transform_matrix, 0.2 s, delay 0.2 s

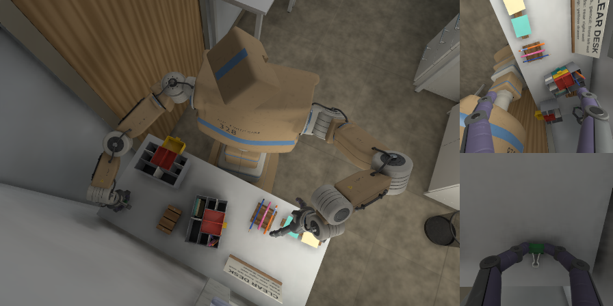R 458 -483 16, 0 0 -100, 97 -26 0, 18, tips 0 -17 145, 0 17 145. L 370 211 384, -9 -27 -96, 90 -43 3, 126, tips 0 75 146, 0 -74 147. Base. Camera 489 46 1316, -29 -8 -95, -26 97 0
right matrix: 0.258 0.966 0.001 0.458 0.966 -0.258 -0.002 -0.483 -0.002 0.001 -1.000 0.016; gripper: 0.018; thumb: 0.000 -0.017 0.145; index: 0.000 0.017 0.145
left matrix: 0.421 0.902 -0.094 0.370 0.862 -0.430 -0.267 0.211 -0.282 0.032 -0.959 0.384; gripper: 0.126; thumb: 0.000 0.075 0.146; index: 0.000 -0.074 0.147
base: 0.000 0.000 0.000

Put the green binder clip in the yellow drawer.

right matrix: 0.258 0.966 0.001 0.458 0.966 -0.258 -0.002 -0.484 -0.002 0.001 -1.000 0.023; gripper: 0.003; thumb: 0.000 -0.003 0.139; index: 0.000 -0.005 0.137
left matrix: 0.421 0.902 -0.093 0.370 0.862 -0.430 -0.268 0.211 -0.282 0.032 -0.959 0.384
